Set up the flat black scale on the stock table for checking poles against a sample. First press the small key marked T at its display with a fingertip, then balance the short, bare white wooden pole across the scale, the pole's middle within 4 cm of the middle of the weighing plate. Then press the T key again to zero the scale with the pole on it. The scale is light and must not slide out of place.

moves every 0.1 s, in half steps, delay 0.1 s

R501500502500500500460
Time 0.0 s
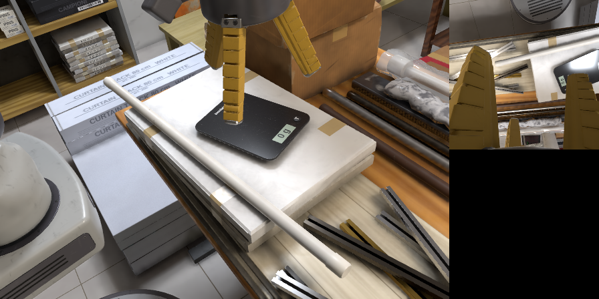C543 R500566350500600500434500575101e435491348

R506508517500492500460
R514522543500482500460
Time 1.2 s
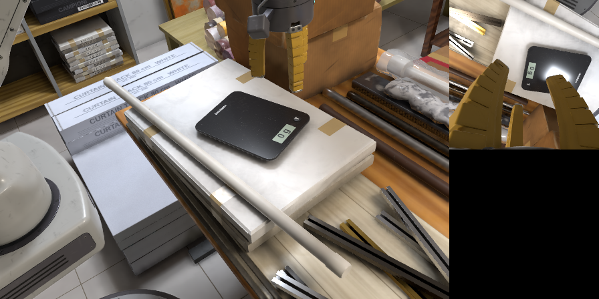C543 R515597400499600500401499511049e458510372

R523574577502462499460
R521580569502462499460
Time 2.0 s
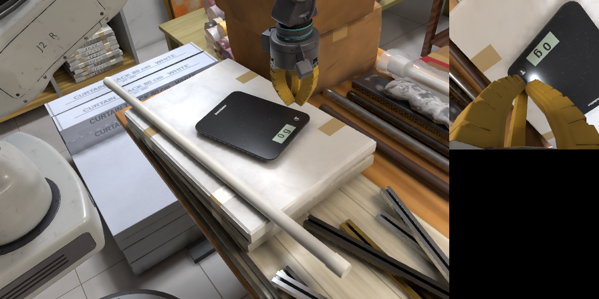C543 R520626418500600500406500466001e469535387

hold
R499498498500500500500
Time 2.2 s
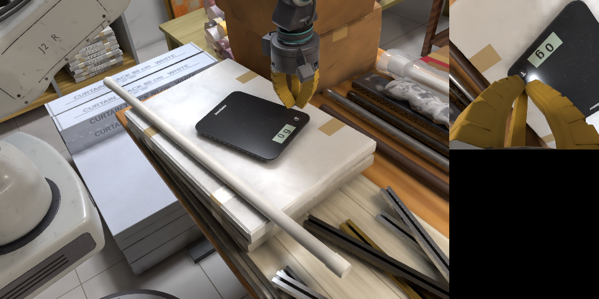C543 R520625418500600500406500466001e469535387

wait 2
R501502497
R501506497
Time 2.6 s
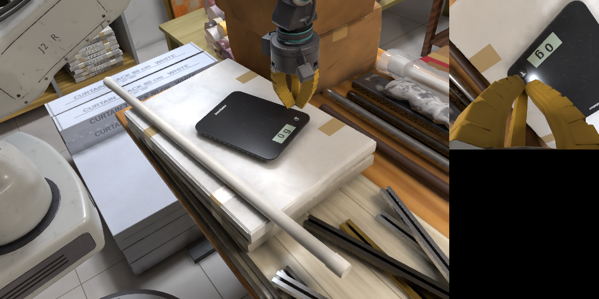C543 R520626418500600500406500466001e469535387

R501510497
R501512497
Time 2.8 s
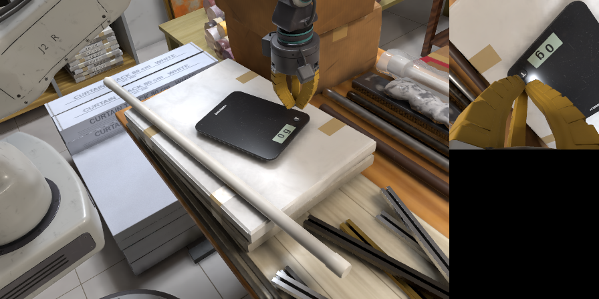C543 R520626418500600500406500466001e469535387

R501512497
R501512497
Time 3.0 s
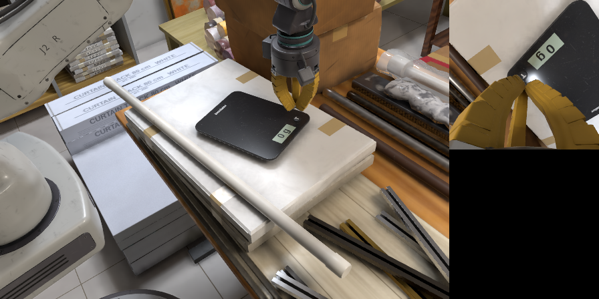C543 R520628418500600500406500466001e470536387

R502510499
R502510499
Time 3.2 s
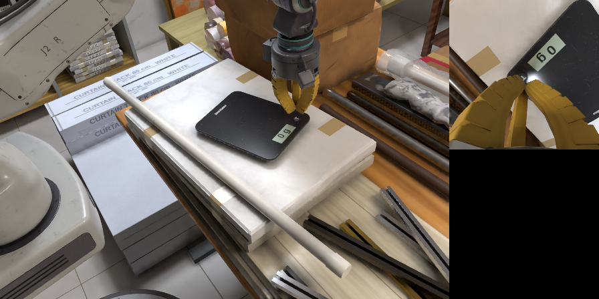C543 R520629418500600500406500466001e470537387

R502510499
R501510497
